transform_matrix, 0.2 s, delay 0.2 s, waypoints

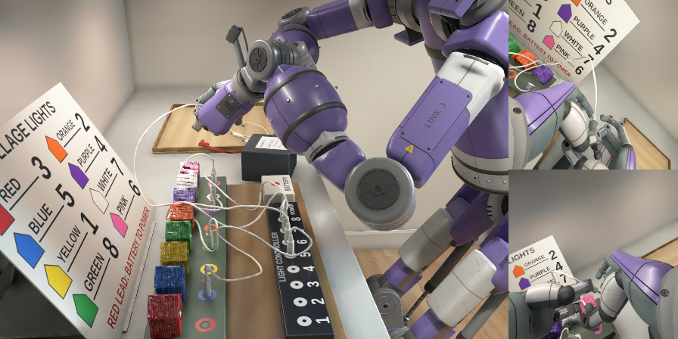R 506 -44 163, 48 66 -58, 81 -59 0, 35, tips 15 12 111, 15 81 112, 7 43 74, -10 41 66. L 508 -46 176, 18 -89 -41, -69 -41 60, 1, tips 18 -34 107, 19 -55 109, 6 -45 63, -10 -42 56. Base. Camera 464 893 465, -4 -92 -40, -100 5 -1
right matrix: 0.342 0.810 0.477 0.506 0.466 -0.587 0.663 -0.044 0.816 -0.005 -0.578 0.163; gripper: 0.035; thumb: 0.015 0.012 0.111; index: 0.015 0.081 0.112; middle: 0.007 0.043 0.074; ring: -0.010 0.041 0.066
left matrix: 0.706 -0.686 0.178 0.508 -0.176 -0.413 -0.894 -0.046 0.686 0.599 -0.412 0.176; gripper: 0.001; thumb: 0.018 -0.034 0.107; index: 0.019 -0.055 0.109; middle: 0.006 -0.045 0.063; ring: -0.010 -0.042 0.056
base: 0.000 0.000 0.000

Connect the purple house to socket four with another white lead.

right matrix: 0.463 0.727 0.508 0.498 0.432 -0.685 0.587 -0.102 0.774 -0.052 -0.631 0.179
left matrix: 0.659 -0.752 0.031 0.504 -0.263 -0.269 -0.927 -0.007 0.705 0.602 -0.375 0.175; gripper: 0.000; thumb: 0.020 -0.055 0.094; index: 0.024 -0.035 0.093; middle: 0.006 -0.044 0.064
